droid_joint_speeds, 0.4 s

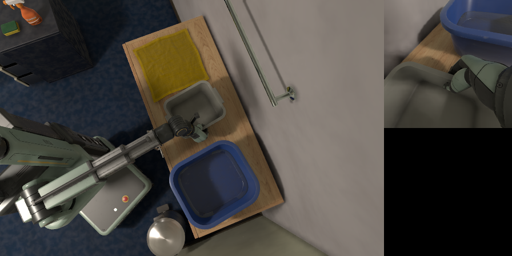R joints -72 91 122 114 -18 -66 104, 319 704 62, -18 55 -81, 91 -22 -36, 0, tips 15 42 124, 22 53 124, 4 56 124, -12 55 120. Torso joints 536. Camera 417 500 1335, -11 13 -99, 74 67 0

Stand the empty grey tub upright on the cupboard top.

[0.00, -0.01, 0.000, 0.000, 0.00, 0.01, 0.00, 1.00, 0.001, -0.008, 0.007, -0.001, 0.008, 0.007, 0.000, 0.000, 0.000, 0.000, 0.000, 0.000, 0.000]
